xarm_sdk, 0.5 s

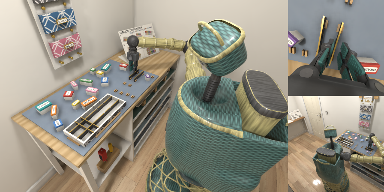R 559 -493 80, 0 0 -100, 97 -26 0, 20. Base. Camera 194 574 768, 18 -73 -66, -96 -27 3
arm.set_servo_cartesian([558.7, -493.1, 80.2, 179.8, -0.1, 74.9])
arm.set_gripper_position(152)
base.move(0.0, 0.0, 0.0)

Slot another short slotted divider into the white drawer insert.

arm.set_servo_cartesian([558.9, -492.0, 46.3, 179.8, -0.2, 74.9])
